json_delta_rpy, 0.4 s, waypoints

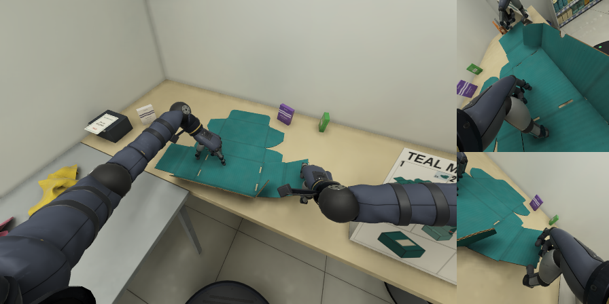R 458 -190 80, 19 -1 -98, 98 -8 19, 28, tips 16 17 107, 16 77 107, 6 44 74, -10 40 66, -22 39 60. L 587 123 14, -5 0 -100, 17 99 -1, 66, tips 16 10 123, 15 -99 125, 6 -44 74, -10 -40 66, -21 -39 60. Base. Head 6 49. Camera 123 7 604, 65 7 -75, 10 -99 0

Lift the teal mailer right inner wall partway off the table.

{"right": {"position": {"x": 11.5, "y": 37.8, "z": 41.6}, "rotation": {"roll": -0.3, "pitch": -3.4, "yaw": 5.1}, "grip": 0.28, "thumb": {"thumb_x": 0.2, "thumb_y": 0.6, "thumb_z": -1.4}, "index": {"index_x": -0.1, "index_y": 0.0, "index_z": -0.1}, "middle": {"middle_x": 0.0, "middle_y": 0.1, "middle_z": 0.5}, "ring": {"ring_x": 0.0, "ring_y": 0.0, "ring_z": 0.3}, "little": {"little_x": 0.2, "little_y": 0.0, "little_z": 0.1}}, "left": {"position": {"x": -4.1, "y": 3.5, "z": -17.1}, "rotation": {"roll": 0.6, "pitch": -0.4, "yaw": -0.5}, "grip": 0.53, "thumb": {"thumb_x": 2.8, "thumb_y": -2.9, "thumb_z": 0.5}, "index": {"index_x": 2.8, "index_y": 7.8, "index_z": 1.8}, "middle": {"middle_x": 0.0, "middle_y": 0.0, "middle_z": -0.1}, "ring": {"ring_x": 0.0, "ring_y": -0.1, "ring_z": -0.2}, "little": {"little_x": 0.1, "little_y": -0.4, "little_z": -0.3}}, "base": {"forward": 0.2, "left": 0.0, "turn_left": 0.0}, "head": {"pan": -0.1, "tilt": -0.2}}
